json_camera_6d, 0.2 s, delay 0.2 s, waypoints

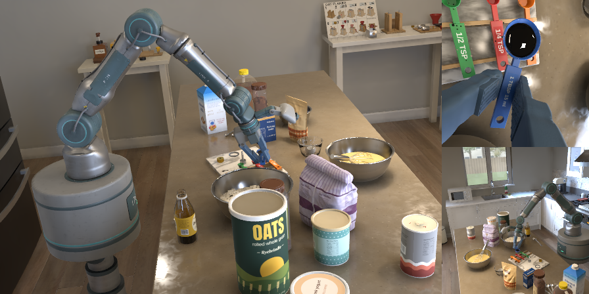R 155 37 1837, 41 75 52, 91 -34 -23, 18. Base. Camera 853, -10 -92 -39
{"arm": {"position": [0.155, 0.037, 1.837], "rotation": [-0.007, -0.571, 0.821, 0.913, -0.338, -0.228], "gripper": 0.018}, "base": [0.000, 0.000, 0.000]}

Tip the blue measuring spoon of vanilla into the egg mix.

{"arm": {"position": [0.216, 0.014, 1.812], "rotation": [0.223, -0.579, 0.784, 0.864, -0.255, -0.434], "gripper": 0.015}, "base": [0.001, 0.001, 0.000]}
